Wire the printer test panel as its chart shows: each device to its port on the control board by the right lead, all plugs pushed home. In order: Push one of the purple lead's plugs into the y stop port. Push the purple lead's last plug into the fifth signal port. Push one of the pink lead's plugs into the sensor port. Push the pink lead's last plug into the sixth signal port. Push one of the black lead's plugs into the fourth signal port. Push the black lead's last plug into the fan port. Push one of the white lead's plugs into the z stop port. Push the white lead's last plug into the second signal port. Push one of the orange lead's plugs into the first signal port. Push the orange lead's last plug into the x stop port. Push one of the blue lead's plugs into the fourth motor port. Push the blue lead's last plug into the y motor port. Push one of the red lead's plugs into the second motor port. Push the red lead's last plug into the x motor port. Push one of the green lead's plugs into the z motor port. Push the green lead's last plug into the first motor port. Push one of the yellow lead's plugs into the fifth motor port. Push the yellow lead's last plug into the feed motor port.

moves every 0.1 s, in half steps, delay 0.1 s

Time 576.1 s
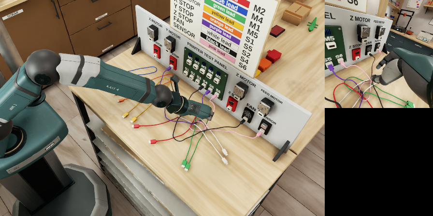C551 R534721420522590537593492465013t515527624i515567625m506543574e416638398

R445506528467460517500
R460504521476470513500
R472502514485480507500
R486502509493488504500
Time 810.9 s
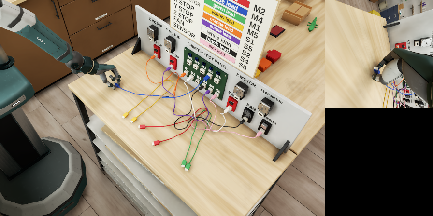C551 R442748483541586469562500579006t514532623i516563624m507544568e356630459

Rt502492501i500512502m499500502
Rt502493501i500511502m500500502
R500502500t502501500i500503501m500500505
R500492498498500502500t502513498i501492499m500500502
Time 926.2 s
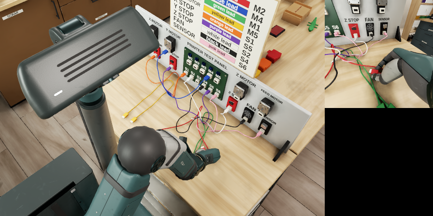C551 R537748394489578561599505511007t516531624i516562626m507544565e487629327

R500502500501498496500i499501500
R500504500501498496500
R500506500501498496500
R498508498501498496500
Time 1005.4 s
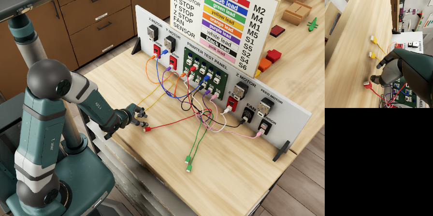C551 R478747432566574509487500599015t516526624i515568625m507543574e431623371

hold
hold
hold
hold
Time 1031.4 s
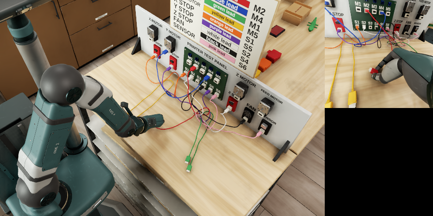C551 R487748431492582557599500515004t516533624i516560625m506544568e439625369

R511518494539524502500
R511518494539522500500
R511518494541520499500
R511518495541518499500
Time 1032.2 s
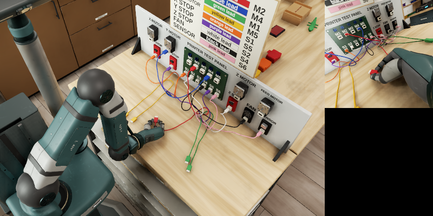C551 R490749431509543590600500490006t518530625i516556624m506544568e454642382

hold
hold
R502510500t498509498i500497500m500500501
R502506500t499516496i501491497
R504492499t500523493i503485494m500501499
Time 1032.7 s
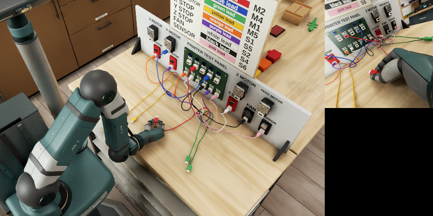C551 R491749430510539591599500489006t518529625i516556624m506544567e455644383

R508474500500502502500t500525491i503483492m500501498
R515456495502504500500t500521493i502484494m500500497
R524448487502506500500t500513496i501490496m500500497
R545452472500512500500t500511497i501492497m500500497
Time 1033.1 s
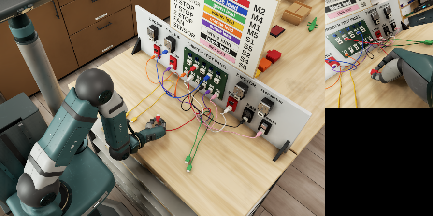C551 R493745430511539591599500487004t516533625i516558625m506544566e453639379

R565458459500518500500m500501498
R577462449500520500500
R584464443500522500500i502490497
R587472440500522500500t501513496i502488496
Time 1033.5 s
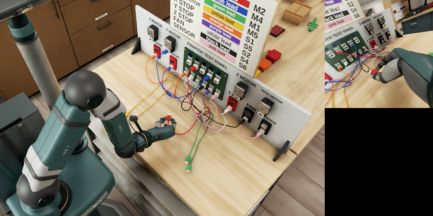C551 R503736424519539590598500479004t515533625i516559625m506545563e451632369

R587480438500522500500t501515495i502486495
R588486436500522500500t502517494i503484494
R590490435498520500500t502519493i503482493
R587494438498518500500t502520493i503480492
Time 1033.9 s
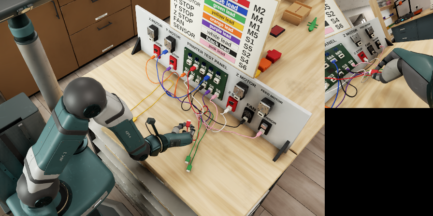C551 R524731411534539586593501462004t515533624i516559625m506545563e453630362

R579496442500518498500t502521492i503479491
R562498454500514498500
R540500467500508500500
R520498481500504500500t502518494i503482493m500500499
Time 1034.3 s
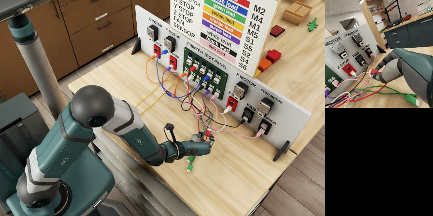C551 R540730400544539581588500452003t515534624i516559625m506545563e458632357

R508498490500502500500t501511497i502488496
R501500496t501509498i502490497
hold
hold
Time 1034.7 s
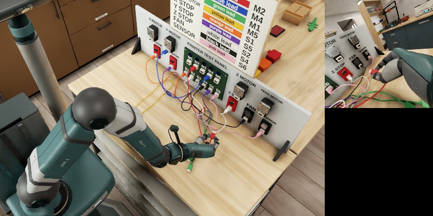C551 R543729398546539580587501450004t515533625i516559625m506545562e458632356

Rt501511497
hold
R500502498
hold
hold
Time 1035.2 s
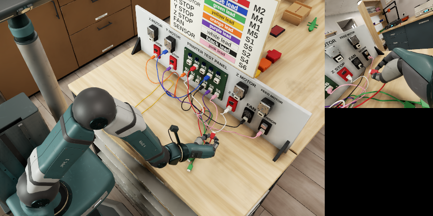C551 R543730398546539580587500450005t515533625i516559625m506545562e458632356

hold
B497500500
B489500500
R498498500 B477500500
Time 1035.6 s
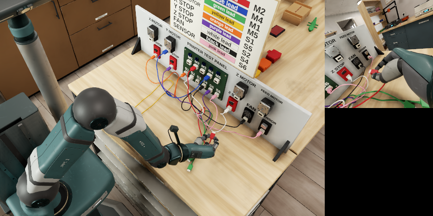C551 R542730398546539580587501450005t515533625i516559625m506545562e458632356

B465500499
B455500498
B446500498
B439500499
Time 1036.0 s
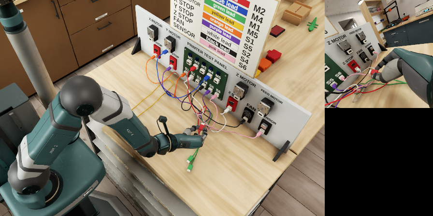C551 R531730410546539580587501450005t515533625i516559625m506545562e449632366

B434500500
B433500500
B433500500
B436500499
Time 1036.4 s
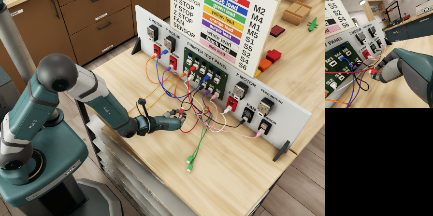C551 R515729427546539580587500450005t515533625i516559625m506545562e430632385

R500500500 B441500500
B448500500
B457500500
B468500500
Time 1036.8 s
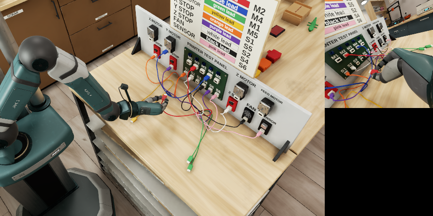C551 R497730445546539580587500450005t515533625i516559625m506545562e413632403

B481500500
B492500500
hold
hold
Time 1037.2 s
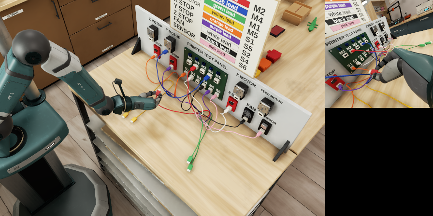C551 R491730451546539580586500450004t515533625i516559625m506545562e407632410

hold
hold
hold
R502500498
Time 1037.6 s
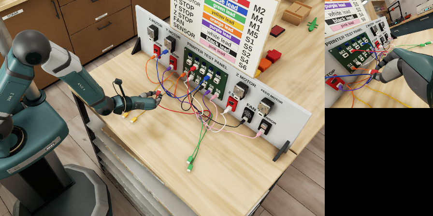C551 R491730452546539580587500450004t515533625i516559625m506545562e407632410

R511498485500504500500
R524496468500508500500
R541494446500512500500
R558492428500516500500
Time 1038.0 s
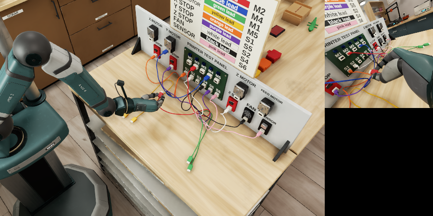C551 R494729449548539579585501448004t515533625i516559625m506545562e407632409

R567492414500520500500t502511497
R570492407500520500500t502513496i501488496
R570490409500518498500t503515495i502486495
R564490417500516498500t502517494i502484494
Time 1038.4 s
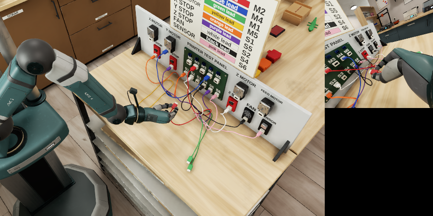C551 R507728433557539572578501437004t516533625i516559625m506545562e411634403

R549494432500514500500t502519493i503482493
R533496452t502520492i504480492
R515496474498504500500t502518494i503482493
Rt501512497i502488496
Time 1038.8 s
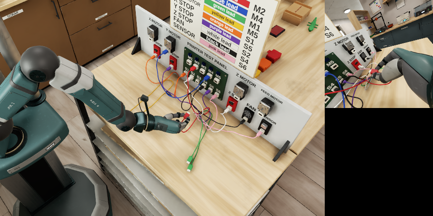C551 R519726419564539566572500430003t516534624i518559626m506545562e414636398

R501500496t500509498i499490497
Rt501510497
hold
hold
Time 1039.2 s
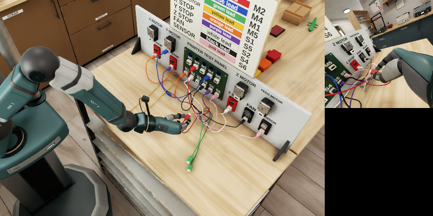C551 R519726418564540566571500430004t516533625i516559626m506545562e414636397

R502500498
R510502490502502500500t501512496i502487495
R522504479502504500500t501513496i503486495
R539508463500508500500
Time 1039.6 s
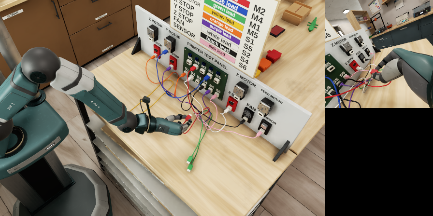C551 R521727417565539565571500429004t516533624i516559626m506545562e415636397

R554510447500510500500i502487495
R566514435500512500500
R569514432500512498500t501517495i502484494
R565514433500510498500t501519493i503481493
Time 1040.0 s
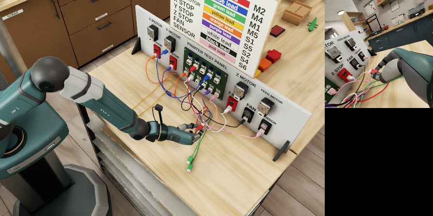C551 R533729406569539561566500425004t516533624i516559625m506545562e420642394

R558510438500510500500t502522492i504479491
R545508451500508500500t502524490i505476489
R527504465t502527489i505473487
R512502481t502525490i503475489
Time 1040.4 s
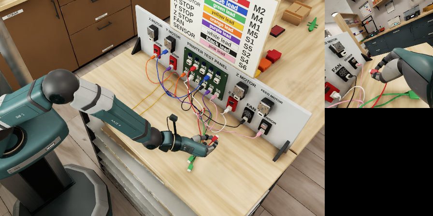C551 R544731395573539557561500421003t516534624i516558625m506545562e427649390

Rt501517494i503482493
Rt501513496i502487495
R500500498500500500500
Rt500513496
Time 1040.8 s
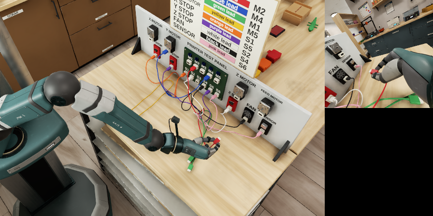C551 R545732394573539556561500421004t516533624i516559625m506545562e427651389

B497500500
B489500500
B477500500
B465500500
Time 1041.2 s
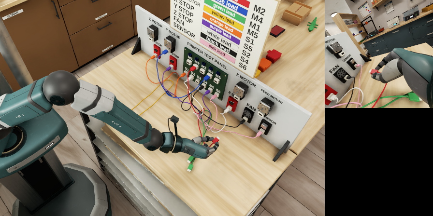C551 R544732396573539556561500421004t516533625i516559625m506545562e426651390

B455500500
B447500500
B440500500
B435500500
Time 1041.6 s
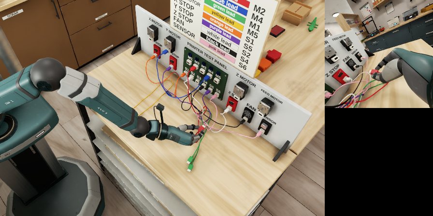C551 R530732410573539556561500421004t515533625i516559625m506545562e414651403

B432500500
B432500500
B434500501
B437500501
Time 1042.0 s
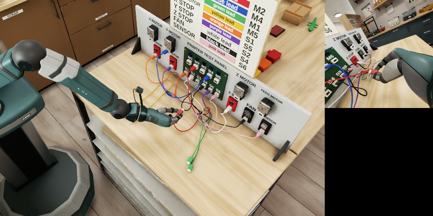C551 R510731431573539556561500421004t515533625i516559625m506545562e395651423

B442500501
B449500500
B458500500
B469500500
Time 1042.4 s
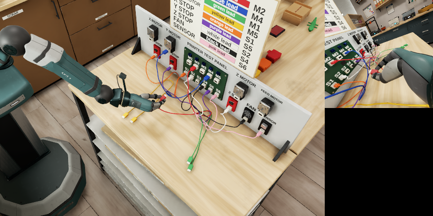C551 R494731448573539556561500421004t515533625i516559625m506545562e378651441

B480500501
hold
hold
hold
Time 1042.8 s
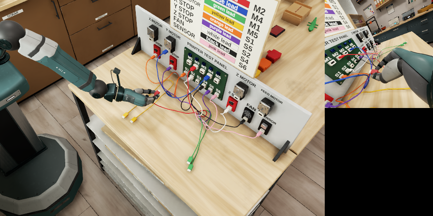C551 R489731454573539556561500421004t515533625i516559625m506545562e371651448

hold
hold
hold
hold
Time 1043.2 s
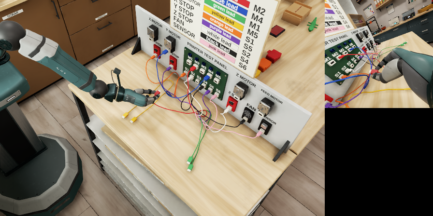C551 R489732453573539556561500421004t515533625i516559625m506545562e371651448

R489506488500502500500
R478514472500504500500
R466522458500506500500
R460526456500508500500
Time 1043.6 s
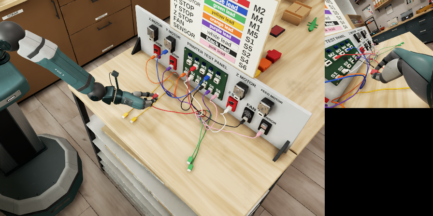C551 R486734450574539555559500420004t515533625i516559625m506545562e371650447

R462520465t502514496
R467512479500504500500
R473508489
R474506493
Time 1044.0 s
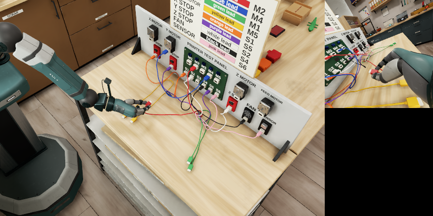C551 R480737443576539552556500417004t515533625i516559625m506545562e370649444

R474504495
R473502498500500502500
R471502498
R473502498500500500500
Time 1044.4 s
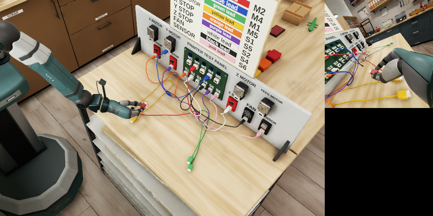C551 R473738442576539551556500417004t515533625i516559625m506545562e368647443

R473502500
R478502501500500500500
R485500499
R494500499
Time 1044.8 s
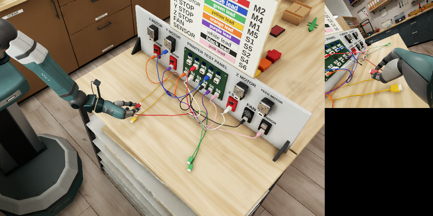C551 R469739442577539551555500417004t515533625i516559625m506545562e367645443

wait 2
R500500500
R500500502
R498496511500498500500
R496494521500496500500
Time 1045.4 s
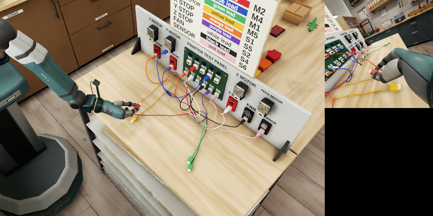C551 R468739442577539551555500417004t515533625i516559625m506545562e367645443

R496492528500496500500
R496492529500494500500
R496492529500494500500
R494492530500494500500
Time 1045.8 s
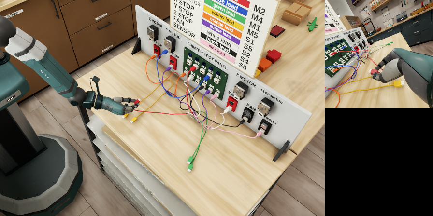C551 R467737447575539553558500418004t515533625i516559625m506545562e366644445

R495492532500494500500
R495492532500494500500
R496490529500494500500
R496490529502494500500
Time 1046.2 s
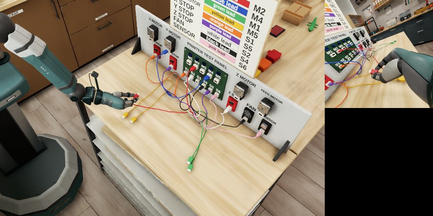C551 R466736454573539556561500421004t515533625i516559625m506545562e365642448

R497492531502494500500
R495494532500494500500
R495492532500494500500
R495490532500494500500
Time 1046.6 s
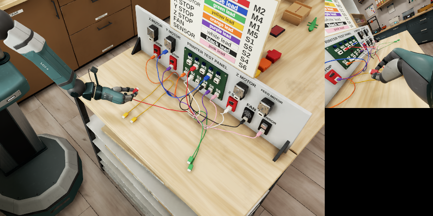C551 R465734460571539559564500423004t515533625i516559625m506545562e364641450

R496492529500494500500
R496492529500494500500
R496492529500494500500
R496492528
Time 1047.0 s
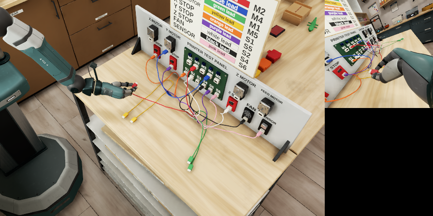C551 R464732466568539561567500426004t515533625i516559625m506545562e362640452

Rt503514496
R499498506500498500500
hold
hold
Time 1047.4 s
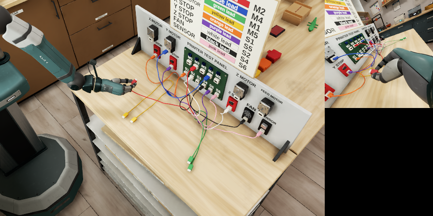C551 R464732470567539563569500427004t516533625i516559625m506545562e362639454

hold
hold
R512498487500502500500
R527498472500506500500
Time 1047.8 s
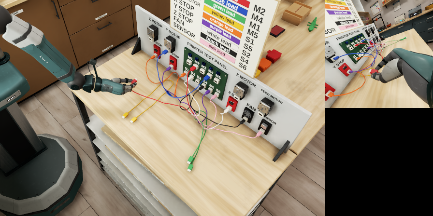C551 R464731470567539563569500427004t517533625i516559625m506545562e362639454

R545500451500508500500
R559500434500512500500
R571498421500514500500t501516495i502486495
R575498414500514500500t501518494i502483494
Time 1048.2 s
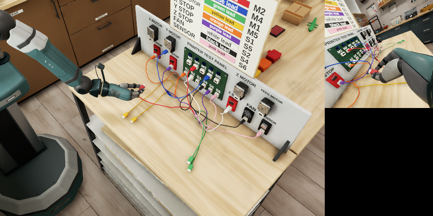C551 R473731461570539559565500424004t517533625i516559625m506545562e365642451

R577498412500514500500t502521492i503480492
R577498412500514500500t502524491i504478491
R577498410500512500500t503526489i505475489
R577496410500512500500t503528488i506473487
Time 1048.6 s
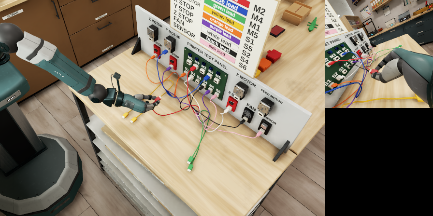C551 R492731442576539552556500417003t517534625i517559625m506545562e371650444

R572496415500510500500
R565498422500510500500
R548500438500508500500t502528488
R529500457
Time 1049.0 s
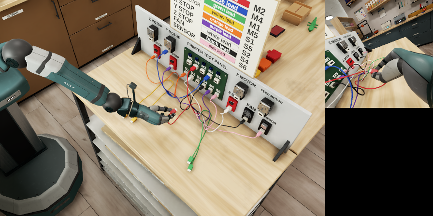C551 R507730427579539547551501414003t517534624i516558625m506545562e377662438

R513498477
R504498489t501521492i504478491
Rt501513496i503486495
Ri502487495
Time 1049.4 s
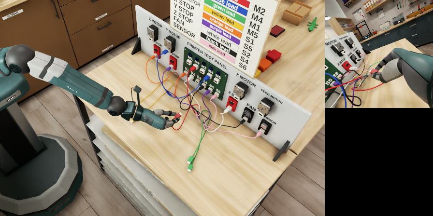C551 R509730423580539545549501413003t516534624i516559625m506545562e378666436

Rt501513496i501486495
Ri501486495 B497500500
B488500500
B475500500
